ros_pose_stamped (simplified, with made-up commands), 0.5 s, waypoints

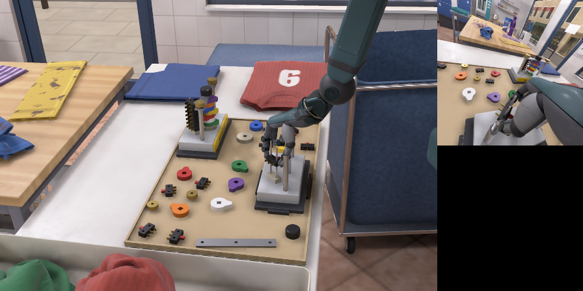R 329 -366 111, 31 7 -95, 16 -99 -2, 21, tips 15 21 124, 15 70 125, 6 44 66. Base. Camera 932 547 805, -38 -77 -52, -88 48 -5
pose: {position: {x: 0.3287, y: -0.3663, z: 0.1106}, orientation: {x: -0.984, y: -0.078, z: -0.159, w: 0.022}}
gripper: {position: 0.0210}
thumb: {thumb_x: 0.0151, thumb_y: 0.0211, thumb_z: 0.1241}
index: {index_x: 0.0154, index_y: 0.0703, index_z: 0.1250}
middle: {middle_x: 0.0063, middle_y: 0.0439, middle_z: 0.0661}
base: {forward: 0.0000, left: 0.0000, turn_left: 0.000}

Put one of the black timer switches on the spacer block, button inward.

pose: {position: {x: 0.3280, y: -0.3664, z: 0.0945}, orientation: {x: -0.984, y: -0.079, z: -0.160, w: 0.021}}
gripper: {position: 0.0064}
thumb: {thumb_x: 0.0158, thumb_y: 0.0268, thumb_z: 0.1234}
index: {index_x: 0.0159, index_y: 0.0649, index_z: 0.1240}
middle: {middle_x: 0.0063, middle_y: 0.0439, middle_z: 0.0666}
base: {forward: 0.0001, left: 0.0000, turn_left: 0.000}
